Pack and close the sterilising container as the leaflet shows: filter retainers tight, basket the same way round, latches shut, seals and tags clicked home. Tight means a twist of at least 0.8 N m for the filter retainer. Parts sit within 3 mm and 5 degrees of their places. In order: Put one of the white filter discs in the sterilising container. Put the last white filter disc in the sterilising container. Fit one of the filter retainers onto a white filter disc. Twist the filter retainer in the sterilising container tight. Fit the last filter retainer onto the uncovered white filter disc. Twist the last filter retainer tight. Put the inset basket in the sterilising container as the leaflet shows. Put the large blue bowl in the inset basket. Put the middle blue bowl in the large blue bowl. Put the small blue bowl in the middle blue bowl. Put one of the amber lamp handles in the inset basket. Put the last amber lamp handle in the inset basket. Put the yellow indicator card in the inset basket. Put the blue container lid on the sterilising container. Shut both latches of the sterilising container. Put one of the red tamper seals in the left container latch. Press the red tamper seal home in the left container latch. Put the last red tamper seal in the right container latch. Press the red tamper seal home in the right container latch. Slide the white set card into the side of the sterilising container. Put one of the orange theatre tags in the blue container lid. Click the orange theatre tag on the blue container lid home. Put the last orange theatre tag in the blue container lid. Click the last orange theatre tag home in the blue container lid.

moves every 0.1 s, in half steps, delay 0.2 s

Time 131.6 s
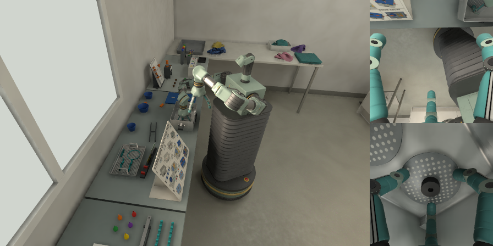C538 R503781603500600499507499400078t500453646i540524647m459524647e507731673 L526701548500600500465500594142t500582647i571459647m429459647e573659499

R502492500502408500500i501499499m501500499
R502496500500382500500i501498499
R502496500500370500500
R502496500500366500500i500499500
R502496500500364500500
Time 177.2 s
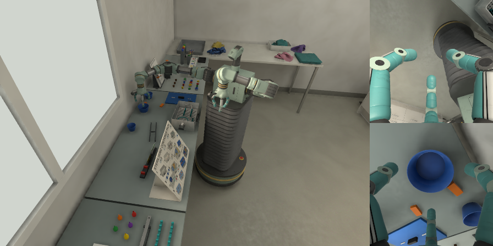C538 R412763654500600500477500597114t500435647i556532646m444532646e469700696 L563701545500600500418500557054t500535646i530483646m470483646e631659531

R504516501500502500500
R506536500
R506548500
R506546500
R503540500e498510487
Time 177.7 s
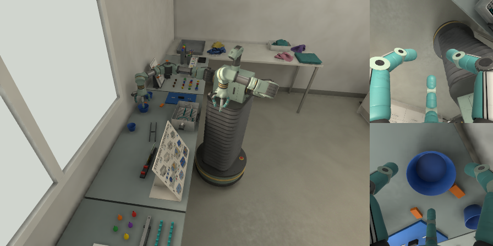C538 R412767654500600500478500598114t500435647i556532646m444532646e469701696 L564701545500600500418500557054t500535646i530483646m470483646e631659531

R503534500e495508485
R503520500
R504508501
hold
hold
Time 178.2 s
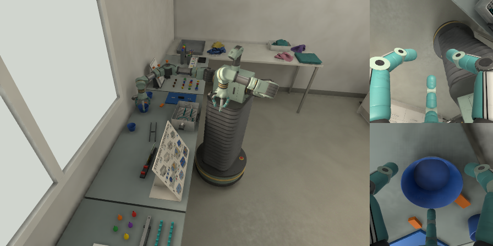C538 R412775653500600500478500598114t500435647i556532646m444532646e469703695 L563701545500600500418500557054t500535646i530483646m470483646e631659531

hold
Rt500504499i496498500m504498500
Rt500512499i490494500m510494500
Rt500504500i495497501m505497501
Ri498499500m502499500
Rt500504500i497498500m504498500
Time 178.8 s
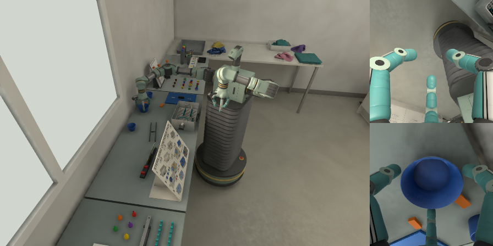C538 R412775653500600500478500598100t500442646i550529646m449529646e469703695 L563701545500600500418500557054t500535646i530483646m470483646e631659531

Rt500499500i495497500m506497500
Rt500500499i498499500m502499500
Rt500499500m501500500
Rt500504500i495497500m505497500
Rt500508500i490494499m510494499
Rt500508500i489494499m511494499
